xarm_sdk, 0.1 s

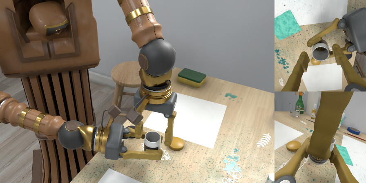R 542 237 821, 34 93 -11, 94 -34 0, 34. L 539 230 861, 0 1 -100, -57 -82 0, 58. Camera 981 66 1314, -79 22 -57, 27 96 0
right.set_servo_cartesian([542.3, 236.8, 821.0, -177.8, -83.5, 67.7])
right.set_gripper_position(289)
left.set_servo_cartesian([539.1, 230.1, 861.2, -179.9, 0.4, -34.4])
left.set_gripper_position(489)

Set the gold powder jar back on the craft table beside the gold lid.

right.set_servo_cartesian([542.4, 236.8, 820.9, -177.8, -83.5, 67.8])
right.set_gripper_position(1)
left.set_servo_cartesian([539.1, 230.6, 858.3, -179.7, 0.0, -34.5])
left.set_gripper_position(159)
